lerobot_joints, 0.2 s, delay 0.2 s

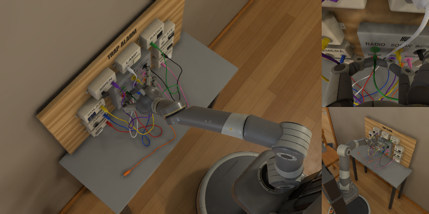R joints -44 11 -21 106 135 -18 -23, 717 235 221, 82 9 -57, 11 -99 0, 5, tips 0 -16 159, 30 126 155, 0 12 162, -30 126 156. Torso joints 502. Base. Camera 234 574 1490, 26 -28 -92, -70 -71 3
{"j1.pos": -44.5, "j2.pos": 11.2, "j3.pos": -20.9, "j4.pos": 106.0, "j5.pos": 135.0, "j6.pos": -18.3, "j7.pos": -23.4, "grip.pos": 3, "thumb_x.pos": 0.0, "thumb_y.pos": -16.0, "thumb_z.pos": 159.2, "index_x.pos": 30.3, "index_y.pos": 126.4, "index_z.pos": 155.2, "middle_x.pos": 0.0, "middle_y.pos": 12.2, "middle_z.pos": 161.9, "ring_x.pos": -30.3, "ring_y.pos": 125.8, "ring_z.pos": 155.9, "t1.pos": 501.6, "forward.pos": 0.0, "left.pos": 0.0, "turn_left.pos": 0.0}

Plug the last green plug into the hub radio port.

{"j1.pos": -44.9, "j2.pos": 11.3, "j3.pos": -21.4, "j4.pos": 106.0, "j5.pos": 133.8, "j6.pos": -17.6, "j7.pos": -22.2, "grip.pos": 0, "thumb_x.pos": 0.0, "thumb_y.pos": -4.7, "thumb_z.pos": 152.3, "index_x.pos": 30.3, "index_y.pos": 125.9, "index_z.pos": 155.4, "middle_x.pos": 0.0, "middle_y.pos": -4.9, "middle_z.pos": 151.7, "ring_x.pos": -30.3, "ring_y.pos": 126.2, "ring_z.pos": 156.0, "t1.pos": 501.6, "forward.pos": 0.1, "left.pos": 0.0, "turn_left.pos": 0.0}
